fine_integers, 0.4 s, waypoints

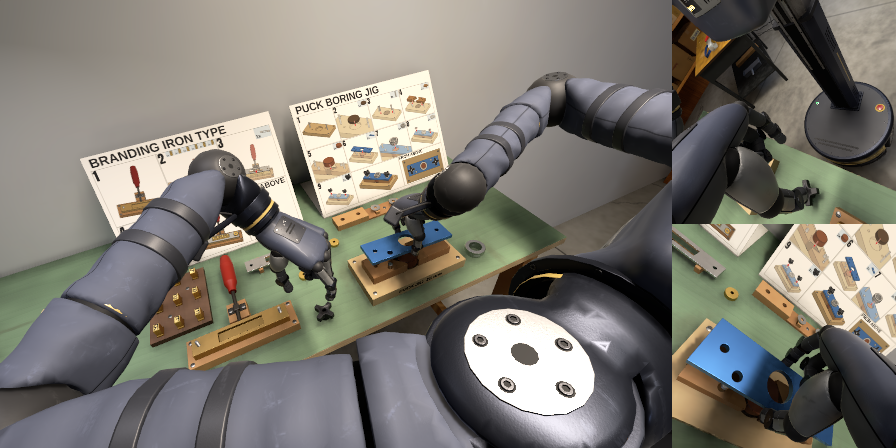R 419 16 965, 0 -2 -100, 100 -9 0, 32, tips 17 14 124, 17 78 125, 6 45 63, -10 43 56, -22 42 51. L 361 261 1034, 0 0 -100, 70 71 0, 37, tips 15 -11 124, 15 -82 125, 7 -44 74, -10 -40 66, -22 -39 59. Base. Camera 45 340 1454, 68 -30 -67, -48 -88 -9
41910,1556,96509,23114,21020,-259,3246,1691,1425,12406,1685,7847,12523,628,4496,6282,-1011,4318,5568,-2234,4213,5077,36130,26088,103404,-11951,-29014,-30,3667,1518,-1125,12417,1538,-8196,12548,660,-4389,7370,-989,-3989,6626,-2163,-3888,5928,0,0,0

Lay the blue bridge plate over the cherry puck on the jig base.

41790,1604,96011,22781,21021,-463,1729,1907,5037,11360,1962,4270,11412,628,4499,6274,-1022,4334,5559,-2197,4221,5082,36107,26104,103399,-11951,-29016,-31,3684,1520,-1115,12415,1520,-8145,12547,662,-4390,7380,-992,-4004,6603,-2145,-3888,5930,6,0,3
